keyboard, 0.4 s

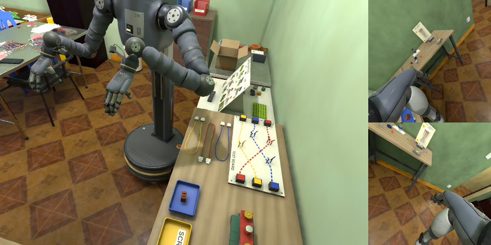R -652 585 887, 0 100 0, -52 0 -85, 96, tips 15 -12 123, 21 106 124, 4 106 125, -13 107 122, -28 104 102. L -225 492 642, 0 100 0, 52 0 85, 96, tips 15 12 123, 21 -106 124, 4 -106 125, -13 -107 122, -28 -104 102. Base. Camera 845, 4 67 74, 100 -7 0

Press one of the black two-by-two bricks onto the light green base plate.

B -115 -1 0.7
